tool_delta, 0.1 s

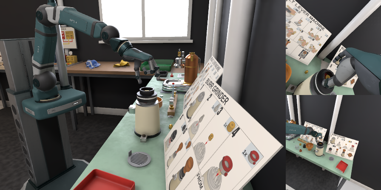R 19 195 763, 23 97 -11, 87 -25 -43, 45, tips 15 6 125, 15 88 126, 6 44 74. Base. Camera 1225, -1 33 95, 100 2 0

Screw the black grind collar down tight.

R510500494487501498501t500500500i500501500m500500500
